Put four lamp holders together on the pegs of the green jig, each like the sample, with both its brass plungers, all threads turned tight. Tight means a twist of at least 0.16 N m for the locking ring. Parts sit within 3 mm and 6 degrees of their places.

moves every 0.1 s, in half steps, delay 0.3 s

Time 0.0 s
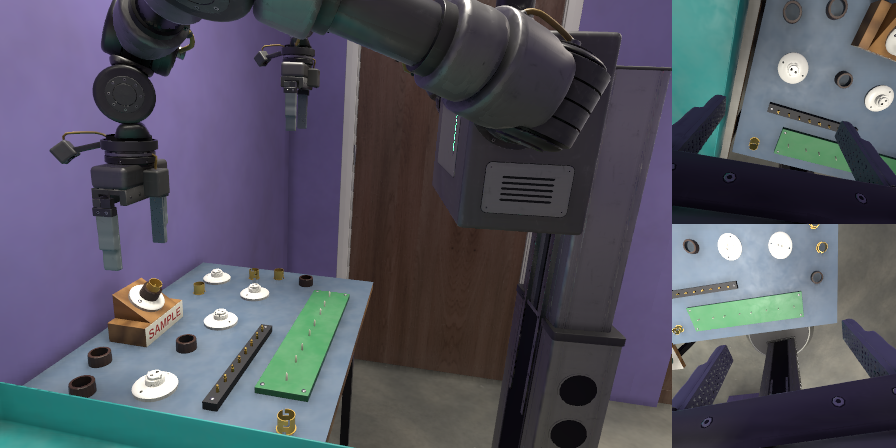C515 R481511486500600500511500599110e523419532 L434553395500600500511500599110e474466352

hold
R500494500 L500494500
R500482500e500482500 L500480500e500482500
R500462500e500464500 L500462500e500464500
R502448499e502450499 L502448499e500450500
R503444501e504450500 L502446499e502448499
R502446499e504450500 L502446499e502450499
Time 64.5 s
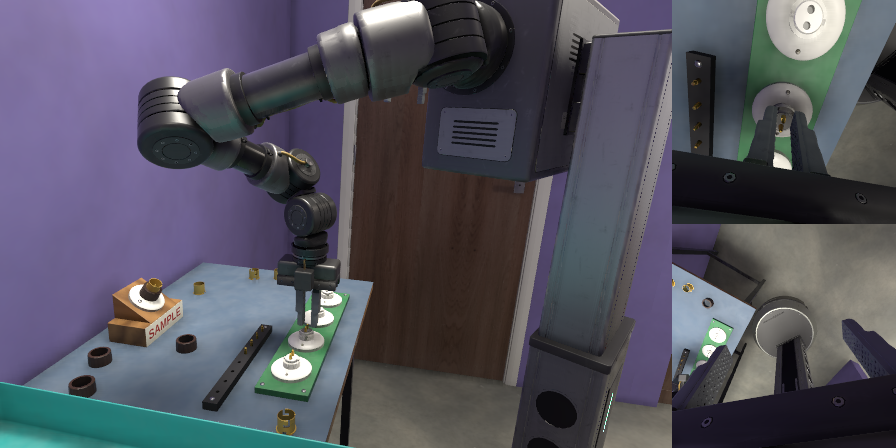C515 R549494557500600500584500554110e611402554 L493600437500600500598500480015e446506405

L403506448e502464384
L403520446e510474393
L421528458
L444530472
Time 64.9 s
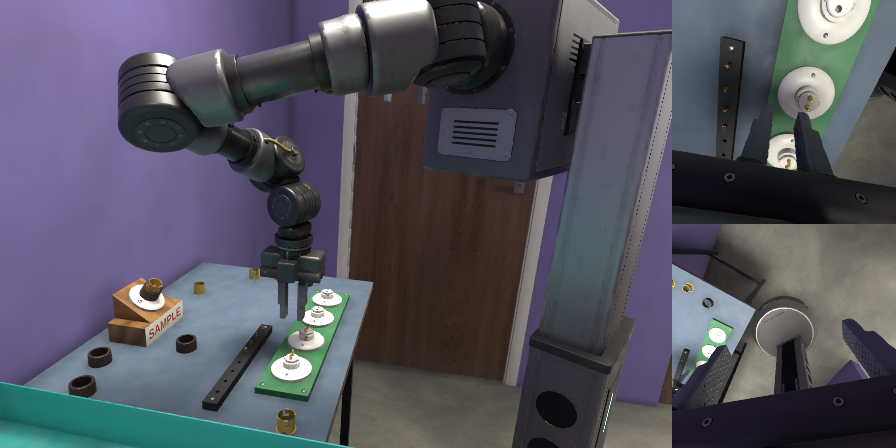C515 R549494557499600500584500554110e611402554 L483595432500600500598500480022e443499394

L473522488
L489510496
hold
hold
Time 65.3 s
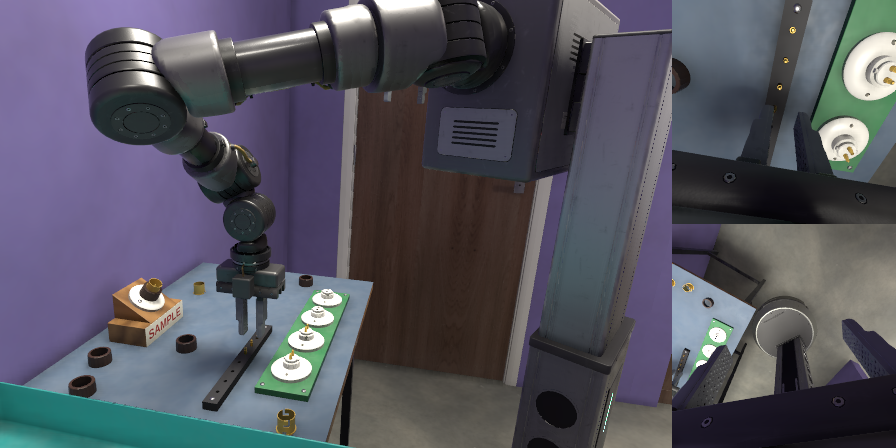C515 R549494556499600500584500554110e611402554 L467600424500600500598500480022e445496378

hold
hold
L501508502
L501518502
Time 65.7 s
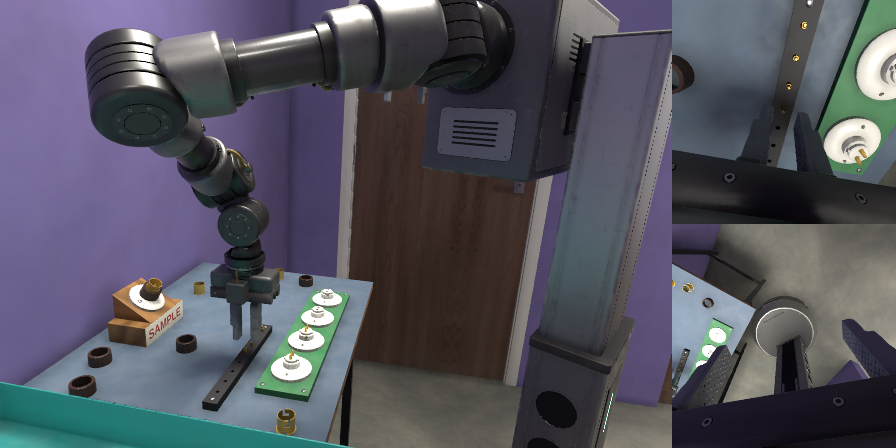C515 R549494557499600500584500554110e611402554 L466601423500600500598500480022e446496377

L501526502
L498528501
L498522501
L500514500500500500478
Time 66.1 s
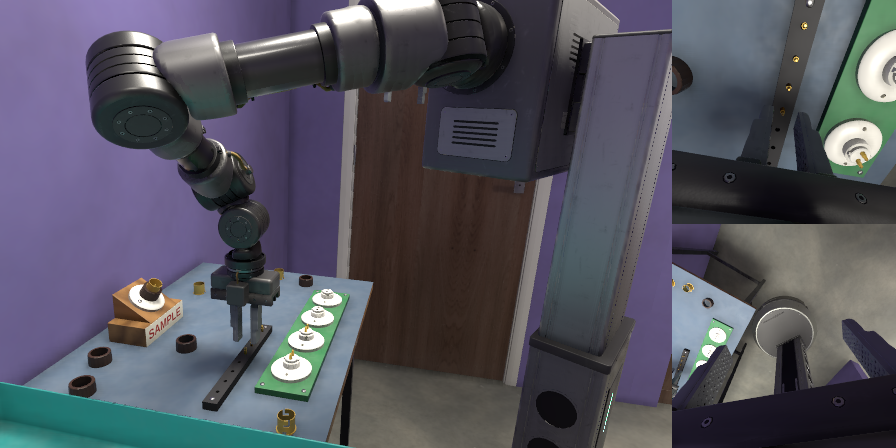C515 R549494557499600500584500554110e611402554 L466603423500600500598500480022e446497377

hold
hold
hold
L500498500
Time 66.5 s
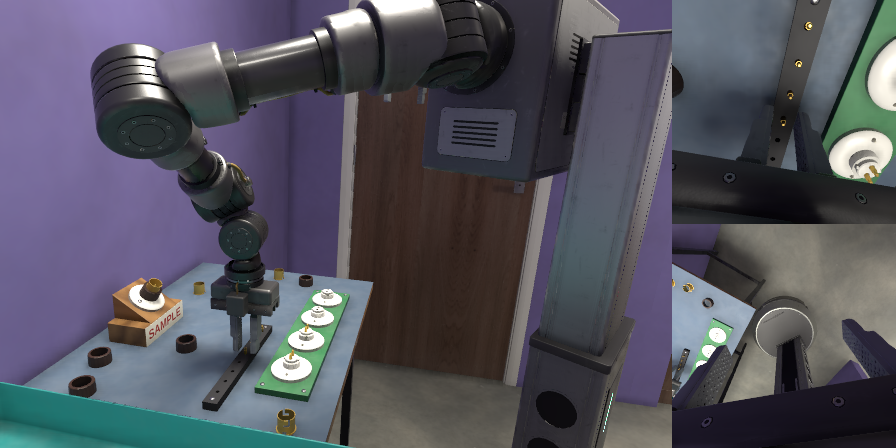C515 R549494557500600500584500554110e611402554 L466607423500600500598500480017e446500378

L500486500
L501470502
L507448506
L515438515
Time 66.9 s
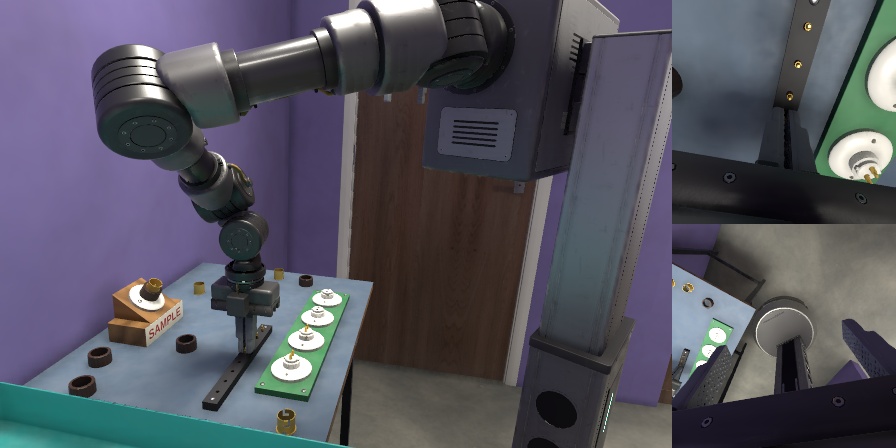C515 R549494557499600500584500554110e611402554 L466607423500600500598500480003e446500378

L532446534
L549468553e483494577
L566486572e485512611
L573496584e494524631
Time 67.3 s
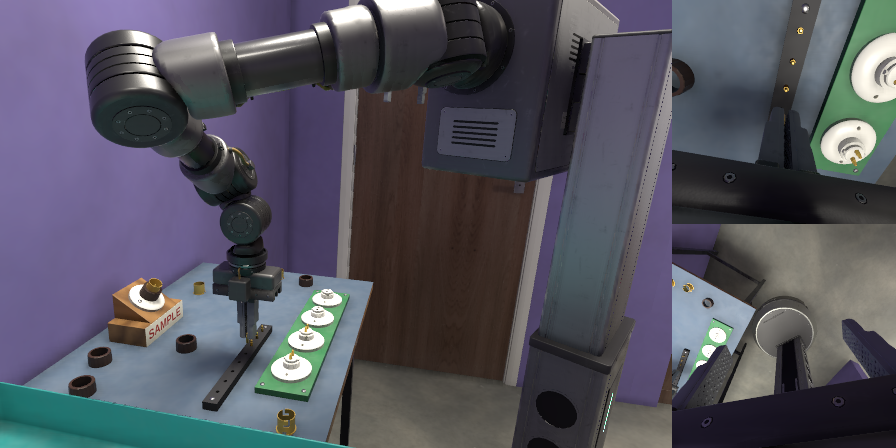C515 R549494557500600500584500554110e611402554 L467599425500600500598500480003e445496377

L580500590e504530640
L579500586e515526641
L575502579e525524633
L565506570
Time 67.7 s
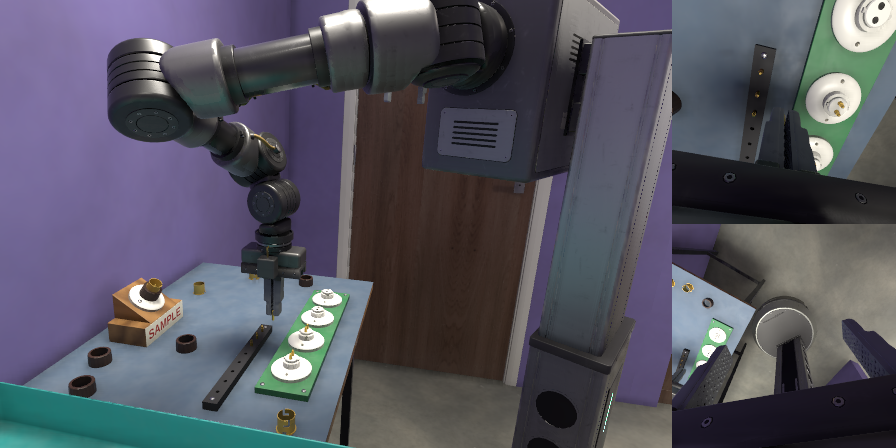C515 R549494557500600500584500554110e611402554 L479595437500600500598500480003e443497396

L549514553
L530518533
L514514513
hold
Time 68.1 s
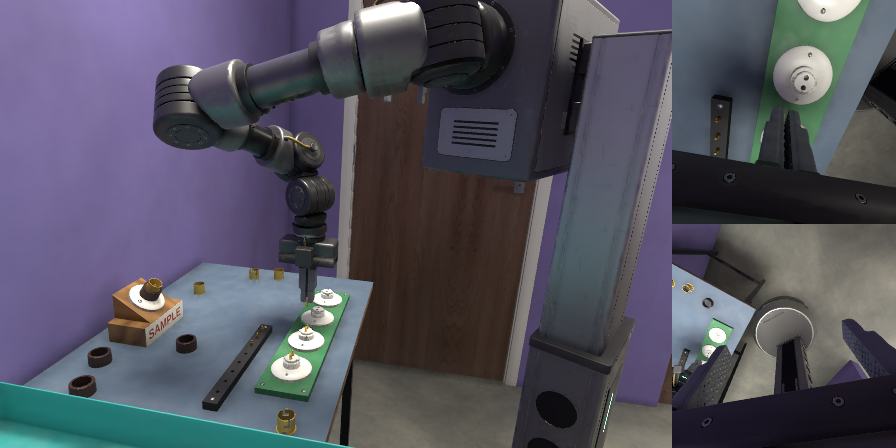C515 R549494557500600500584500554110e611402554 L493595453500600500598500480003e447502422

hold
L500500500
hold
hold
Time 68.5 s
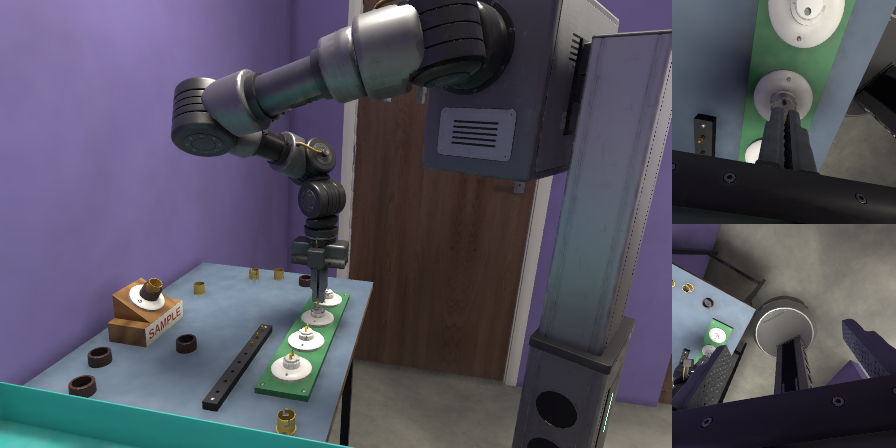C515 R549494557500600500584500554110e611402554 L497598457500600500598500480003e449505428

L498504501
L498508501
L497512499
L500512500
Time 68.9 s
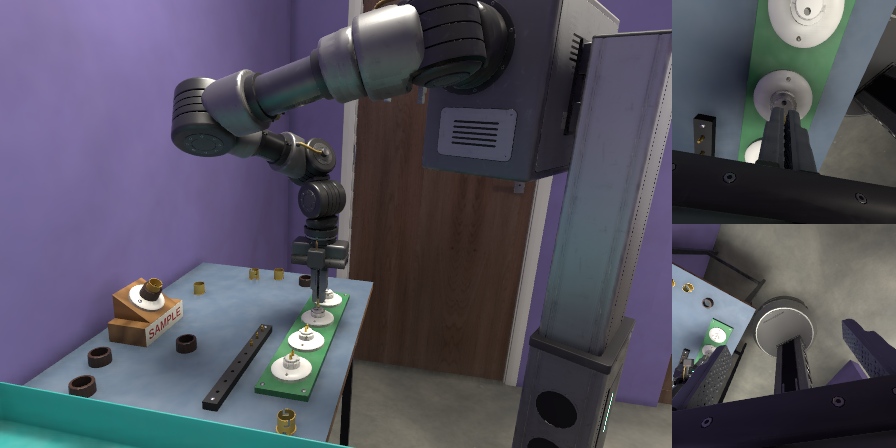C515 R549494557499600500584500554110e611402554 L497598457500600500598500480003e449505428

L500512500
L500512500
L500512500
hold
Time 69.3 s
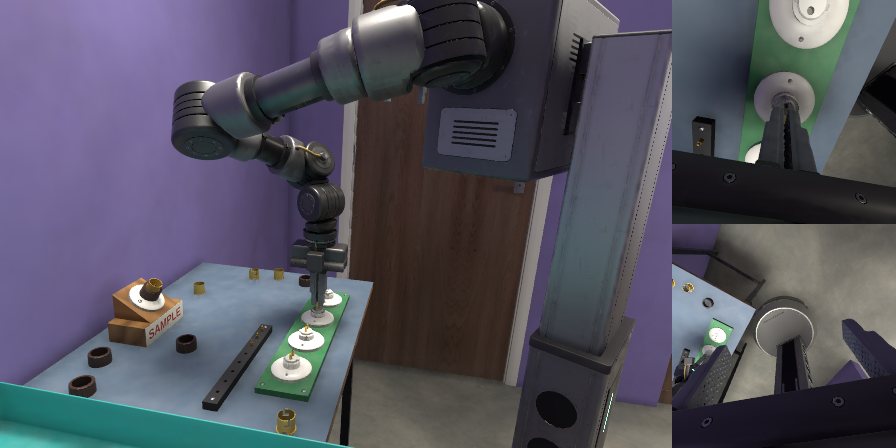C515 R549494557499600500584500554110e611402554 L497600457500600500598500480003e450507427

hold
hold
L500500500500500500512
hold
